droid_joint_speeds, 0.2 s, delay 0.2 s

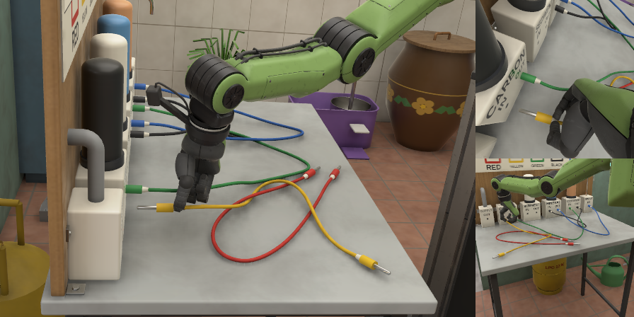R joints 53 19 39 -96 141, 634 -396 820, 47 9 -88, -78 -41 -46, 0, tips 17 36 107, 19 53 108, 6 45 62, -10 43 56. Torso joints 679. Base. Camera 1356 91 1317, -80 -43 -41, -51 85 9

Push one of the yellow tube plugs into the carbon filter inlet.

[-0.03, 0.04, 0.03, 0.15, -0.04, 1.00, 0.000, 0.000, 0.000, 0.000, 0.000, 0.000, 0.000, 0.000, 0.000, 0.000, 0.000, 0.000, 0.000, 0.000, 0.000, 0.00]
